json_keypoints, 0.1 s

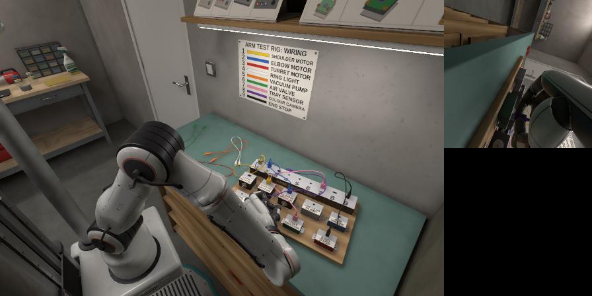R 549 -108 55, 86 38 -35, -39 92 3, 0, tips 18 52 153, 25 83 158, 9 64 89, -15 62 79, -32 60 72. Base. Camera 159 -498 731, 38 70 -60, 85 -52 -7
{"arm": {"points": [445.9, -153.3, 96.6, 552.9, -117.4, 54.5, 545.0, -99.0, 55.0], "thumb": [17.7, 52.4, 153.5], "index": [25.2, 82.8, 157.9], "middle": [9.1, 63.8, 88.6], "ring": [-14.5, 61.8, 79.3], "little": [-31.5, 59.8, 71.8]}, "base": [0.0, 0.0, 0.000]}

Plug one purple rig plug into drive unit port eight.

{"arm": {"points": [448.1, -153.2, 93.1, 555.2, -117.5, 51.3, 547.4, -99.0, 51.8], "thumb": [25.7, 71.4, 143.5], "index": [29.8, 60.8, 144.8], "middle": [9.0, 63.8, 88.7], "ring": [-14.7, 61.9, 79.2], "little": [-31.5, 60.5, 71.0]}, "base": [0.0, 0.1, 0.000]}
